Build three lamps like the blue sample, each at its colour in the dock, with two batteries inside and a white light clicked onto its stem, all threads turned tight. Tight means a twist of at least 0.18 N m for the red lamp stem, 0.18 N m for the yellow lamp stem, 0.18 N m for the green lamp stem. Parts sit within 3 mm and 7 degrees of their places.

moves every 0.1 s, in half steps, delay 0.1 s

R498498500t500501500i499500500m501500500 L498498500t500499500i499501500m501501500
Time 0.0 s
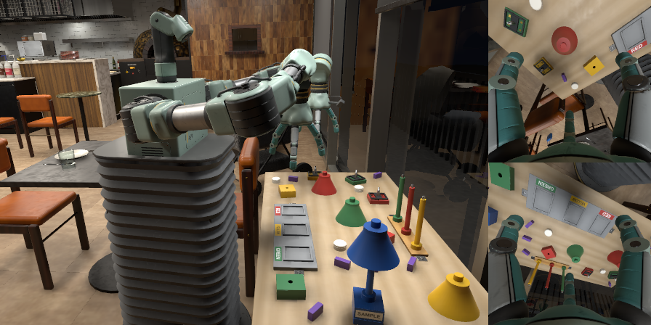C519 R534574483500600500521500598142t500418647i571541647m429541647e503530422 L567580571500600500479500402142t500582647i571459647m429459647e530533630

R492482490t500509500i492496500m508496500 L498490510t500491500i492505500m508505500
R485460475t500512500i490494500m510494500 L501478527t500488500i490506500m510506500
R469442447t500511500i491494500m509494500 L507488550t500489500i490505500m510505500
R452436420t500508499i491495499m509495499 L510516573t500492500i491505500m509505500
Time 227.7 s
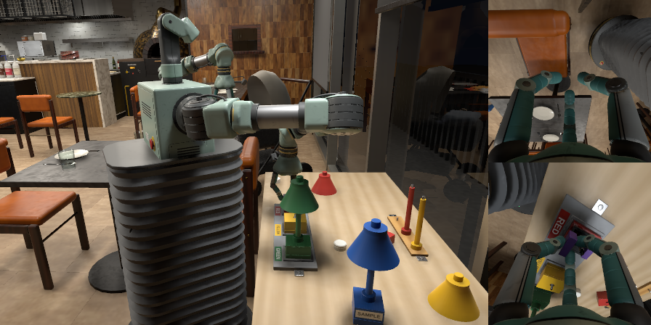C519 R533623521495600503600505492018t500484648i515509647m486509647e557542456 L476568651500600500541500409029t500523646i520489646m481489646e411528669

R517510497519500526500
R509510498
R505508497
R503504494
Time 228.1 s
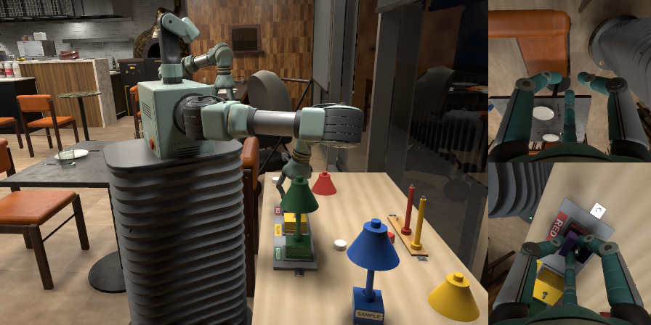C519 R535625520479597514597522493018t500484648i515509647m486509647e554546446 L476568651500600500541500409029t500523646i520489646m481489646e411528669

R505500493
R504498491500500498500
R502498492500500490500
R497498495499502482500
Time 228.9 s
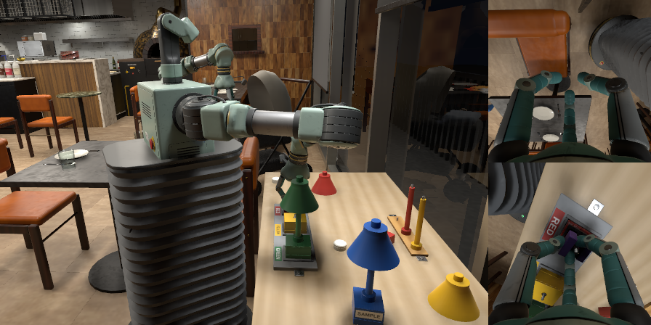C519 R536626520490598514599511492018t500483648i515509647m486509647e554546445 L476568651500600500541500409029t500523646i520489646m481489646e411528669

R493506505482502486500
R495506505481502494500
R495502503486500497500
hold
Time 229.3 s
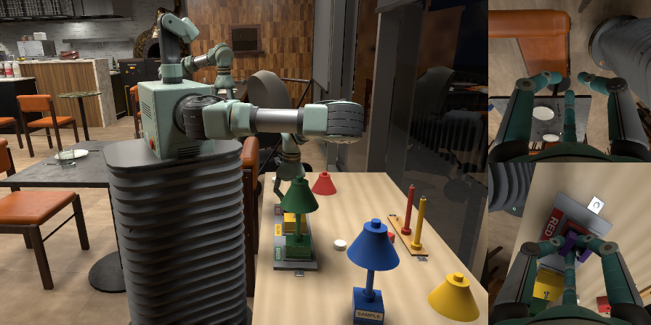C519 R535627520499600505600502491018t500484648i515509647m486509647e557545454 L476568651500600500541500409029t500523646i520489646m481489646e411528669

R498498500
hold
hold
Rt500497499i503501499m497501499
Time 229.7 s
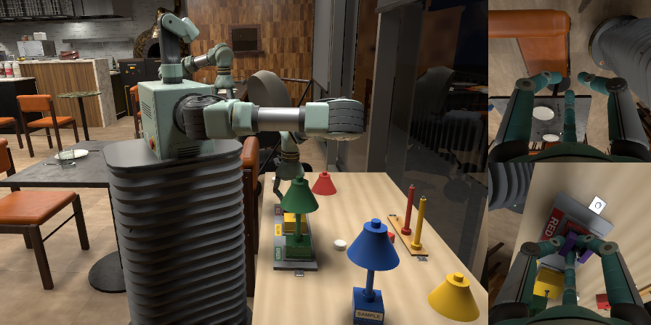C519 R535627521499600502600501491018t500484648i515509647m486509647e558545457 L476568651500600500541500409029t500523646i520489646m481489646e411528669

hold
Rt500497499
Rt500497499i503502500m497501500
Rt500497499i504503501m497502500
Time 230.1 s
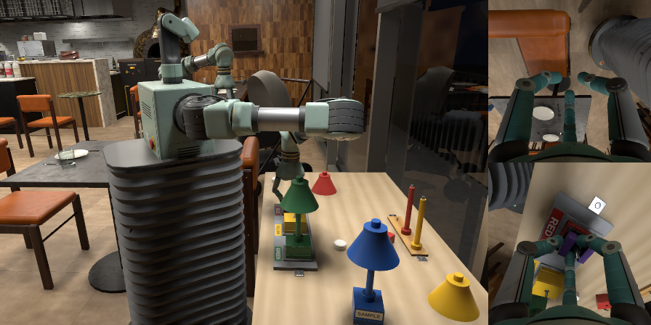C519 R535627521499600502600501491023t500480647i517510646m484510646e558545457 L476568651500600500541500409029t500523646i520489646m481489646e411528669

Rt500495500m496503501
Rt500494501m496503501
Rt500496501i502501500m496502501
Rt500499500
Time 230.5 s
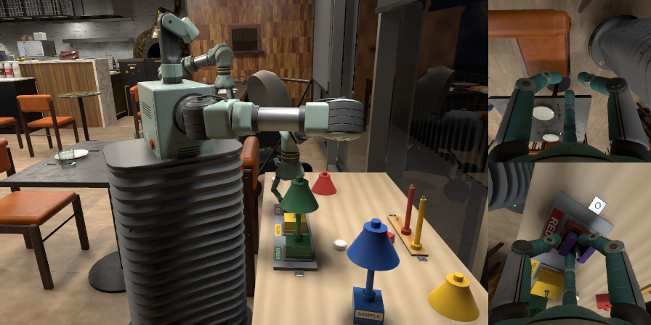C519 R535627521499600502600501491033t500475647i521512647m480512647e558545457 L476568651500600500541500409029t500523646i520489646m481489646e411528669

hold
Rm498500500
Rm498500499
Rm498500499
Rt500501500m499500500
R498484498t500492500i507504500m494504501
R498456498t500483500i515508500m487508501
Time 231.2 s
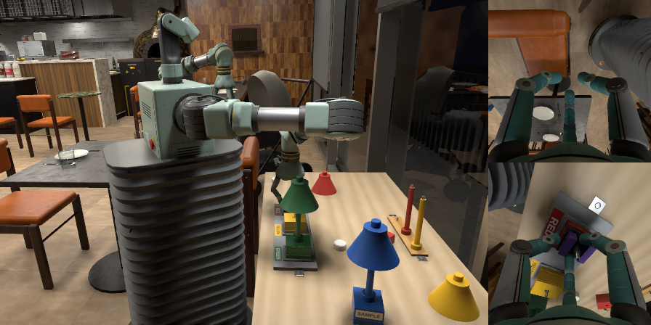C519 R535627521499600502600501491037t500475647i522513647m476513646e558545457 L476568651500600500541500409029t500523646i520489646m481489646e411528669

R503434494500518500500t500477500i520512500m482511500
R510428490500548502500
R518438483500578502500
R523454478498598502500e488488467
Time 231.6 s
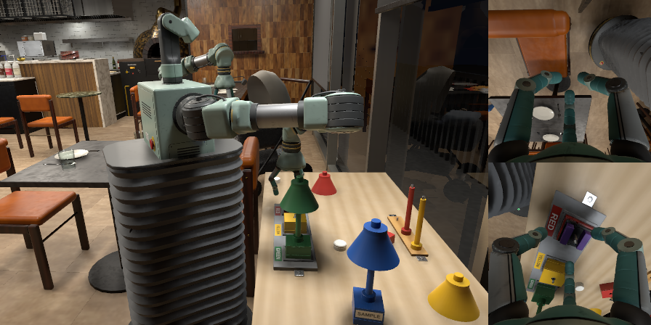C519 R536618520499600502597501476079t500452647i541524647m459523647e557540455 L476568651500600500541500409029t500523646i520489646m481489646e411528669

R525468474498606502500m498501500e487496463
R528476473498610502500t500499500i501500500
R532482472500610502500
R534482470500610502500
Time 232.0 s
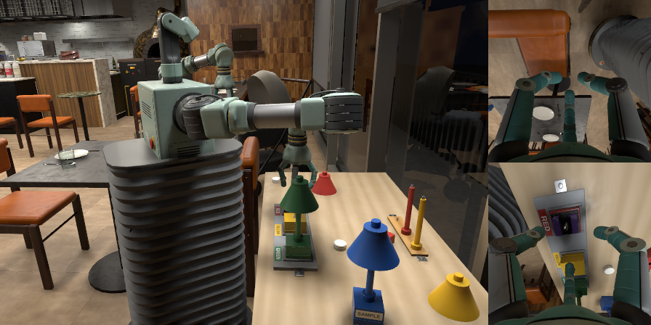C519 R540612516499600501566502425083t500450647i543525647m457525647e555539449 L476568651500600500541500409029t500523646i520489646m481489646e411528669

R537484468498610502500
R537488466498610502500
R539488467498610500500
R539490465498610500500
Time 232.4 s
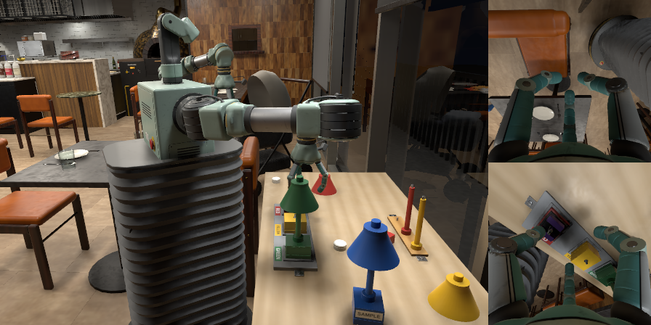C519 R547610511499600501509501400084t500450647i543525647m457525647e552541442 L476568651500600500541500409029t500523646i520489646m481489646e411528669

R539490465498610500500
R542492463498610500500
R544492464498610500500e484508468
R544494464500610500500e483504472
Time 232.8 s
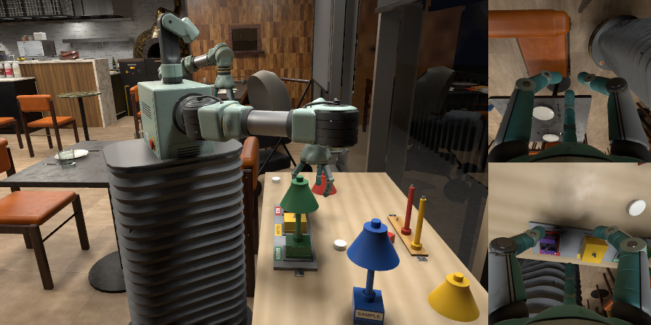C519 R554609505499600501448500414084t500450647i543525647m457525647e548543435 L476568651500600500541500409029t500523646i520489646m481489646e411528669

R544494462500610500500
R542496461500608500500
R544496462498610500500
R544498462498610500500
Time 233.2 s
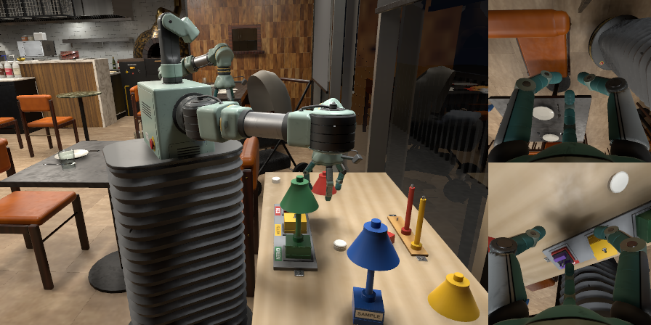C519 R561608499500600501408500461084t500450647i543525647m457525647e545544430 L476568651500600500541500409029t500523646i520489646m481489646e411528669

R544500462498610500500
R544500462500610500500
R544500464500610500500
R542502463500610500500
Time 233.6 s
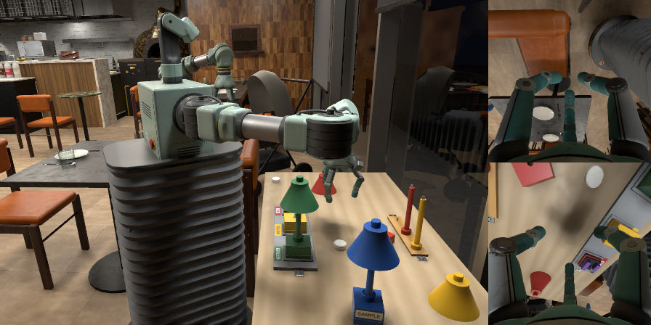C519 R569609493500600501403500523084t500450647i543525647m457525647e543546427 L476568651500600500541500409029t500523646i520489646m481489646e411528669

R542504463498610500500
R544504464498608500500
R542504463498610500500e497504495
R542504463500610500500
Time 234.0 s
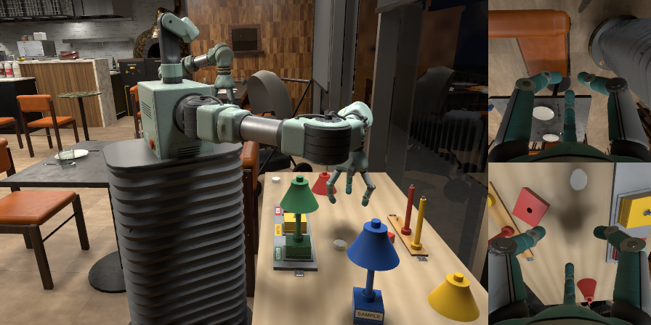C519 R576610487500600500435500576084t500450647i543525647m457525647e541549425 L476568651500600500541500409029t500523646i520489646m481489646e411528669

R539508465500610500500
R539510465500610500500
R539510467500610498500
R537510468498610498500
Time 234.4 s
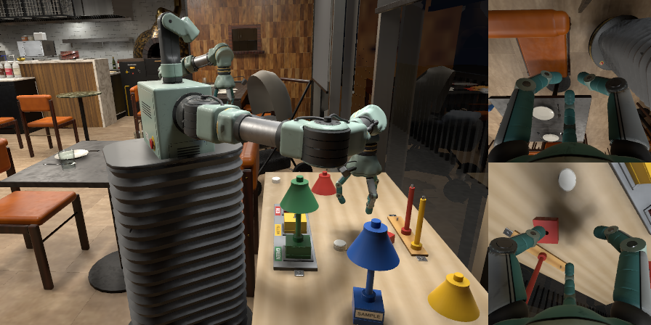C519 R583611481500600500493500600084t500450647i543525647m457525647e541550425 L476568651500600500541500409029t500523646i520489646m481489646e411528669

R534512470498608498500
R532514472500606500500
R532520472500598500500
R534530470500586498500
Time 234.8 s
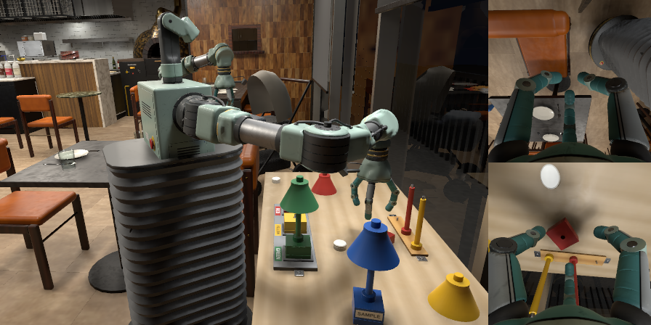C519 R589614476500600500552500585084t500450647i543525647m457525647e541552425 L476568651500600500541500409029t500523646i520489646m481489646e411528669

R530540473500566498500
R522546480500544498500
R510540490500524500500
hold
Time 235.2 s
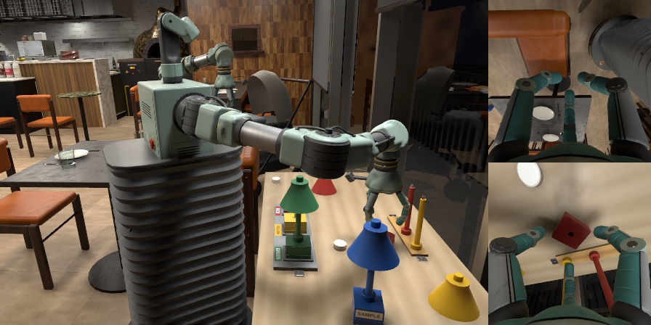C519 R594621472500600500579500561084t500450647i543525647m457525647e541556425 L476568651500600500541500409029t500523646i520489646m481489646e411528669

hold
hold
R498498500
hold
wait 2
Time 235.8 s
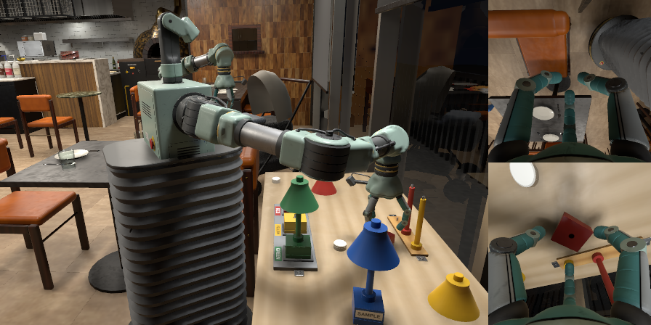C519 R594623472500600500581500559084t500450647i543525647m457525647e541557426 L476568651500600500541500409029t500523646i520489646m481489646e411528669

hold
R498496502
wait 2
R498516502
R497534504
R498552502
R498554502
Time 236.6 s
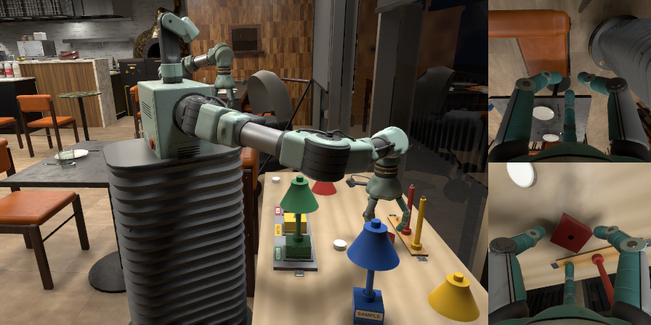C519 R594625472500600500581500559084t500450647i543525647m457525647e541558426 L476568651500600500541500409029t500523646i520489646m481489646e411528669

R498544500
R498530500
R498516500
R498506500
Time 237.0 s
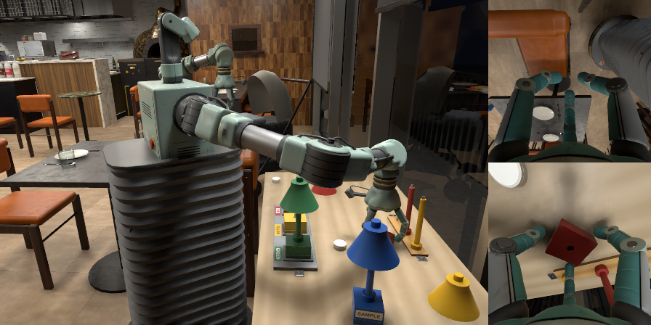C519 R594633472500600500581500559084t500450647i543525647m457525647e541562427 L476568651500600500541500409029t500523646i520489646m481489646e411528669

hold
hold
hold
Rt500516500i488493500m512493500
hold
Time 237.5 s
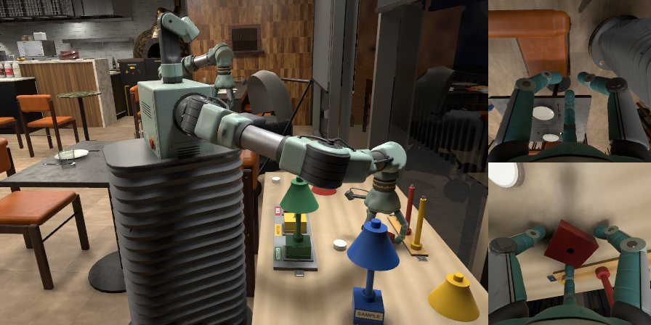C519 R594634472500600500581500559084t500450647i543525647m457525647e541562427 L476568651500600500541500409029t500523646i520489646m481489646e411528669

hold
Ri494497499m507496499
Rt500507499i491496499m511495499
Rt500509498i487494498m514493498
Rt500511497i483492497m517492496
Rt500512496i481492495m520492494
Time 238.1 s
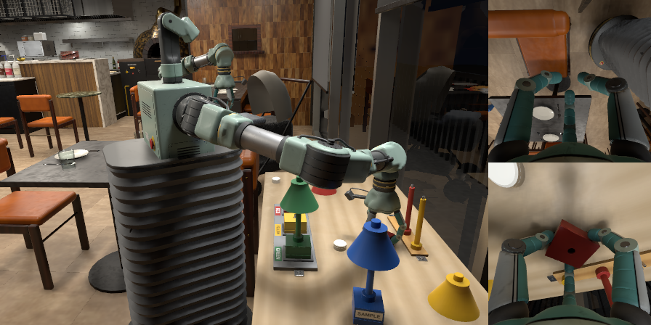C519 R594634472500600500581500559061t500464647i535520647m466519648e541562427 L476568651500600500541500409029t500523646i520489646m481489646e411528669

Rt500513495i480492494
Rm520493494
hold
hold
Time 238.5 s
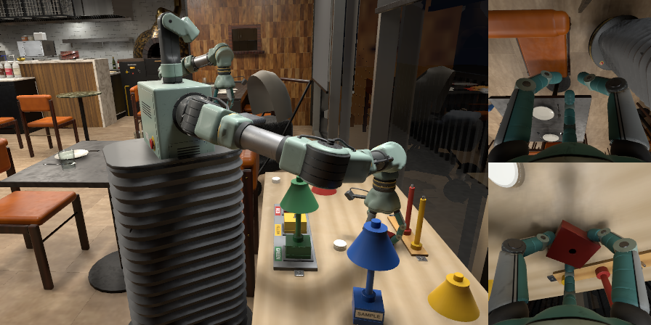C519 R594634472500600500581500559059t500467646i535519647m466519647e541562427 L476568651500600500541500409029t500523646i520489646m481489646e411528669

R493470503500492500500e504482501
R486442510500480500500
R471422525500450500500
R452424540500420500500
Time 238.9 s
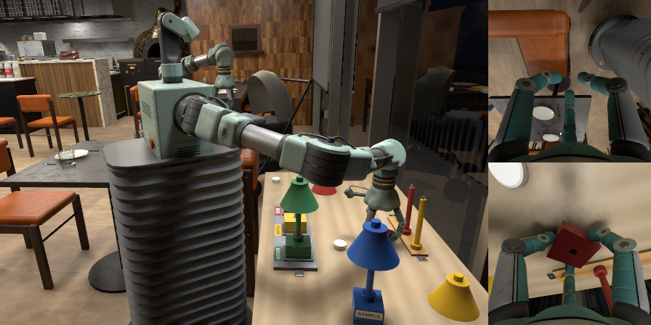C519 R593631473500600500579500562059t500467646i535519647m466520647e541560427 L476568651500600500541500409029t500523646i520489646m481489646e411528669

R433432554500398500500
R420440566500390500500
R411448572500388502500
R405454579500388502500
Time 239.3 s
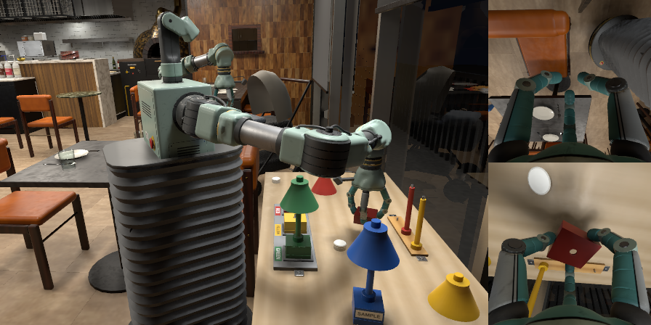C519 R584619481501600500539500592058t500467646i535519647m466520647e541555425 L476568651500600500541500409029t500523646i520489646m481489646e411528669

R402460583502386502500
R400466585502386502500
R400472585502386502500e534482547
R399478582502386502500e538480558
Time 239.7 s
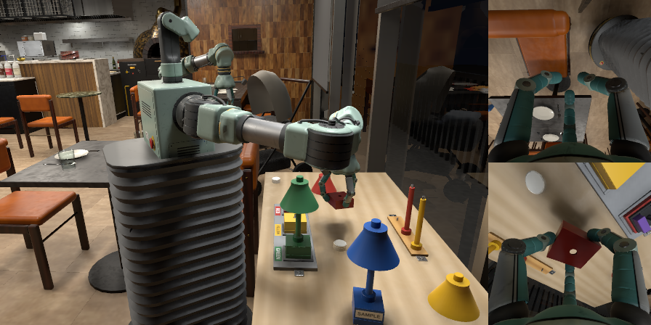C519 R569613495500600500475500597058t500467645i535519647m466520647e544552429 L476568651500600500541500409029t500523646i520489646m481489646e411528669

R403484581502388500500
R406490578502388500500
R415500571502394500500
R425508563502402502500
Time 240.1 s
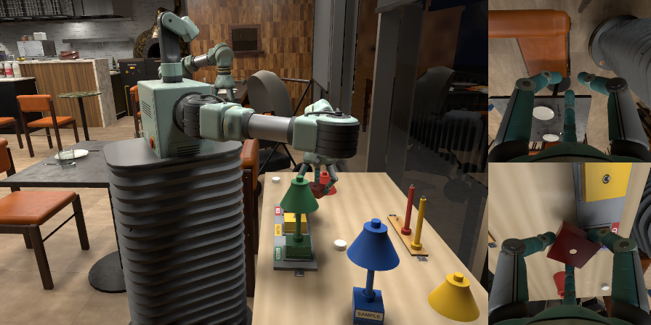C519 R553610509500600500421499561058t500468645i535519647m466520647e550549438 L476568651500600500541500409029t500523646i520489646m481489646e411528669

R437518551502422502500
R449528541502444500500
R464536526502466500500
R479540512
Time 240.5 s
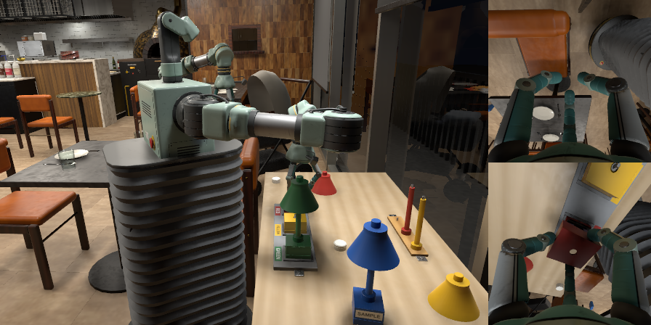C519 R543612518499600500402499520058t500468645i535519647m466520647e555550449 L476568651500600500541500409029t500523646i520489646m481489646e411528669

R491536502
R496532499500498500500
R498520498
hold
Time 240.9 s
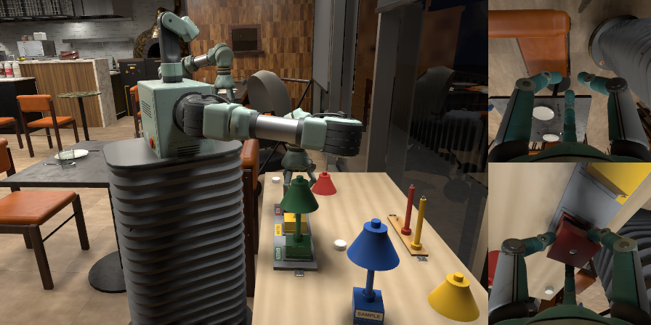C519 R540619520498600501400498510058t500468645i535519647m466520647e556554452 L476568651500600500541500409029t500523646i520489646m481489646e411528669

hold
hold
R498510500498500500500
R498520500494500497500
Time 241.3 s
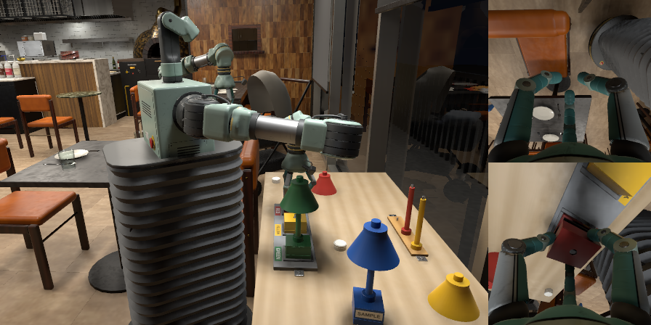C519 R540621520499600500400499509058t500468645i535519647m466520647e556555452 L476568651500600500541500409029t500523646i520489646m481489646e411528669

R498526502
R498522500
R500514498
R501508494
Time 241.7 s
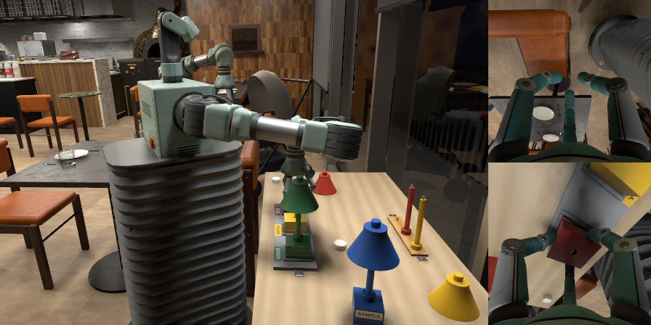C519 R539625521500600498400500509058t500468645i535519647m466520647e556557454 L476568651500600500541500409029t500523646i520489646m481489646e411528669

R504504491502500502500
R504502491504500503500
R503502494505500505500
R498502498507500505500
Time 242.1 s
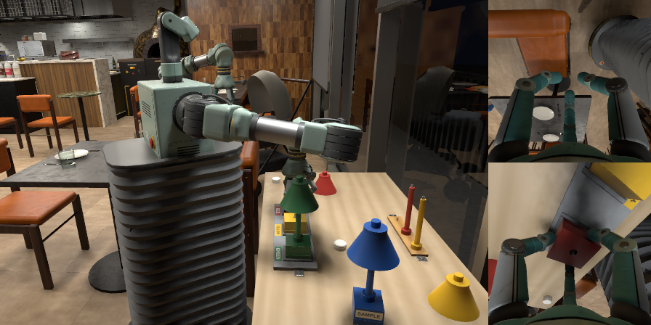C519 R540626520499600499400499509058t500468645i534519647m466520647e556558453 L476568651500600500541500409029t500523646i520489646m481489646e411528669

R498506500
R496506499
R498504500
R498502500
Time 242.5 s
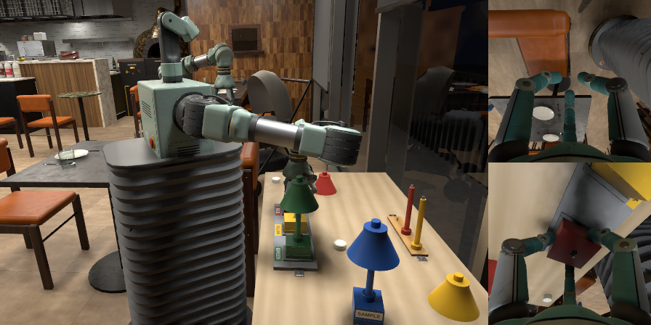C519 R540627520497600502400496509058t500468645i534519647m466520647e555559451 L476568651500600500541500409029t500523646i520489646m481489646e411528669

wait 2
Rt500499501i497499499m502498499
Ri499500500m501499500
Rt500499500i500501500m500501500
Rt500499499i501501500m499501500
Rt500498499i502502500m498502500
Rt500496500i503502500m497502500
Rt500489501i507505500m494504500
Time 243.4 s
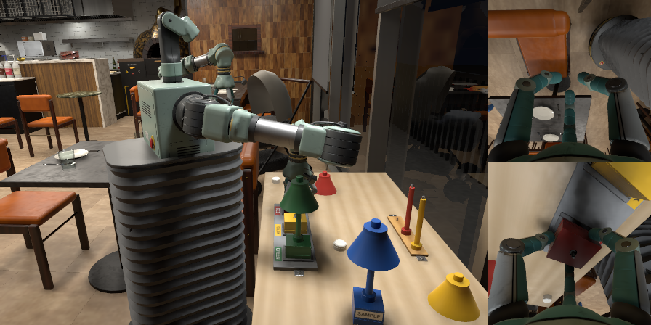C519 R540628520496600502400496509063t500465645i537520647m464521647e555559451 L476568651500600500541500409029t500523646i520489646m481489646e411528669

Ri504503500m496502500
Rm497501499
Rt500497500i499500499m500500499
R498494498t500498500
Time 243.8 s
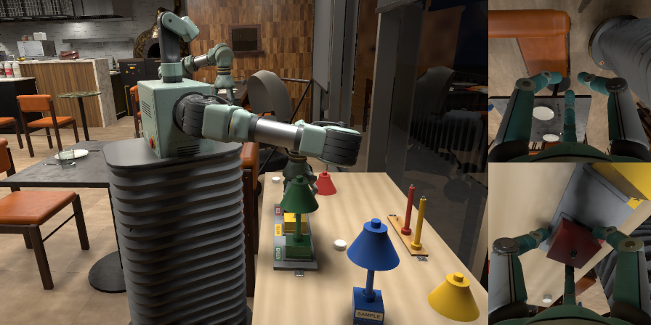C519 R540628520497600502400496509078t500455646i542524647m459523647e555559451 L476568651500600500541500409029t500523646i520489646m481489646e411528669

R498482498
R498466498
R498452498
R498446498
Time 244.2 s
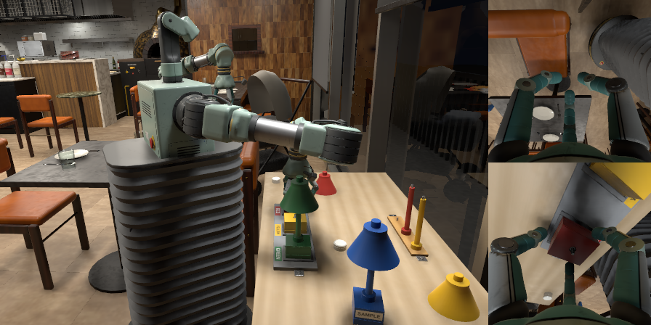C519 R540625520497600502400496509078t500453646i540523646m460523647e555558451 L476568651500600500541500409029t500523646i520489646m481489646e411528669

R498458498
hold
hold
hold
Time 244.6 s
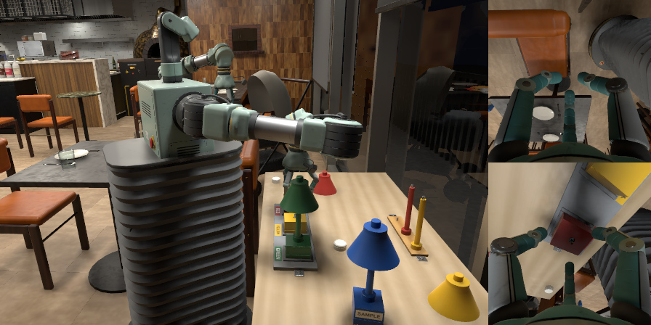C519 R540619520497600502400497509078t500453646i540523646m460523647e555554450 L476568651500600500541500409029t500523646i520489646m481489646e411528669

hold
R514474492500490500500t500508500i493496500m507496500
R530450483500476500500t500512500i490494500m510494500
R557428470500458498500t500512500i490494500m510494500
R579422458500446498500t500512500i490494500m511494500
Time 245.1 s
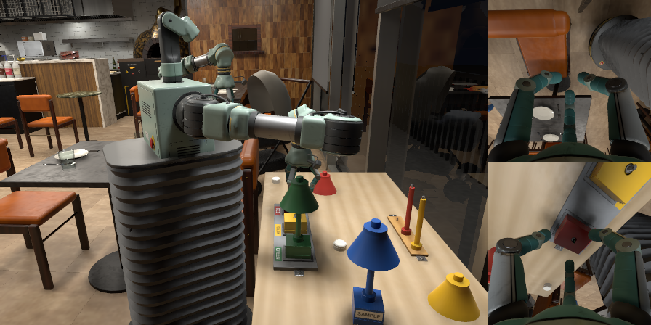C519 R543614519496600501400496502062t500462647i534520646m466520647e555552449 L476568651500600500541500409029t500523646i520489646m481489646e411528669

R597424450502440498500t500511500i490494500m510494500
R606430445502438498500t500508498i490494497m510494497
R611436442502438498500t500502500i498499500m502499500
R613440440501440496500t500505499i494497498m506496498
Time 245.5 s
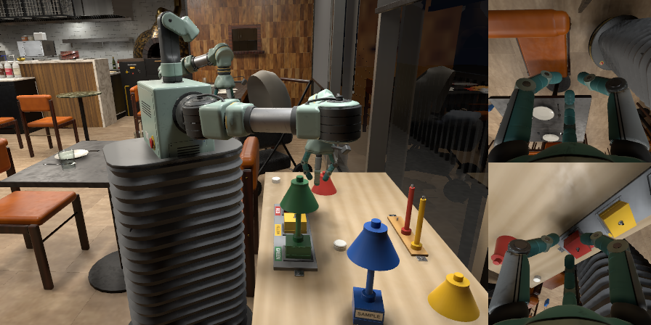C519 R559602511497600501405498469036t500474646i523513645m478513645e551542441 L476568651500600500541500409029t500523646i520489646m481489646e411528669

R615444441501440496500t500514495i484491493m517490493
R617448441501440496500t500502500i497498500m503498500
R620452440501440496500t500496502i504502503m495503503
R620458438499440496500
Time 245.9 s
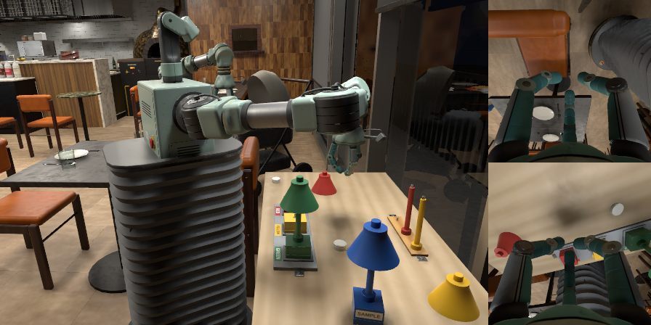C519 R578593501498600501421499439019t500481644i515509643m486508643e549535437 L476568651500600500541500409029t500523646i520489646m481489646e411528669

R620462438499438496500m494504502
R620466438499438496500
R620472440501434496500
R615482441499434496500
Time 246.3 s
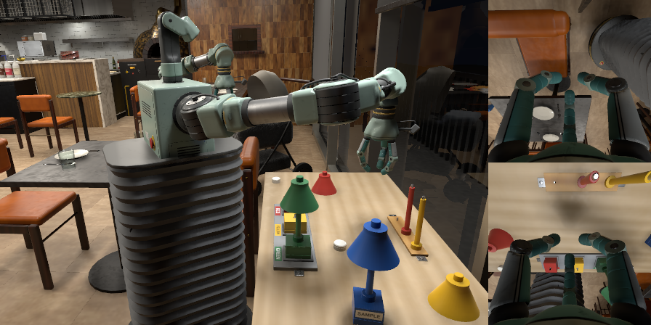C519 R598588491499600501446500416035t500475647i522513647m478513647e549531439 L476568651500600500541500409029t500523646i520489646m481489646e411528669

R604496449499442496500
R584512457498456498500
R554528472498472498500
R530538483498484498500
